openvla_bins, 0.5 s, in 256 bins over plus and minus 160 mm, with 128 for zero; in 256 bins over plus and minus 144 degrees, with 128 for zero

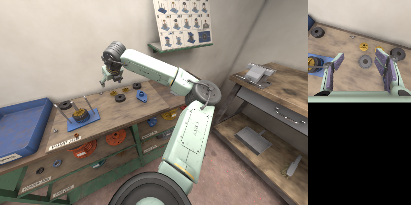R -255 -121 606, -44 27 86, 72 -47 51, 84. Base. Camera 486, 0 -74 -67

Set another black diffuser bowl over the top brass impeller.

143 167 185 138 128 139 178 128 128 128
